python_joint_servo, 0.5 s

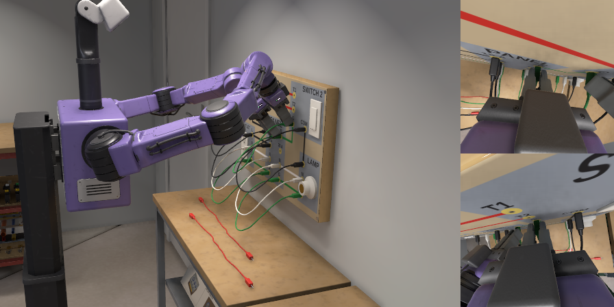R joints 109 26 95 82 53 94 -149, 631 -52 1224, 57 16 -81, 4 -98 -17, 12. L joints 94 26 105 89 39 94 -140, 628 35 1164, 58 -20 -79, 2 -97 26, 12. Torso joints 786. Camera -64 -1507 1563, 32 91 -27, 94 -33 2
right.servo_j([1.908, 0.449, 1.659, 1.432, 0.928, 1.640, -2.596])
right.gripper.move(0.012)
left.servo_j([1.648, 0.462, 1.825, 1.553, 0.687, 1.645, -2.442])
left.gripper.move(0.012)
torso.move(0.786)

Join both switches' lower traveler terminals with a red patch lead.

right.servo_j([1.916, 0.462, 1.660, 1.460, 0.927, 1.647, -2.583])
right.gripper.move(0.024)
left.servo_j([1.656, 0.472, 1.822, 1.579, 0.684, 1.656, -2.429])
left.gripper.move(0.024)
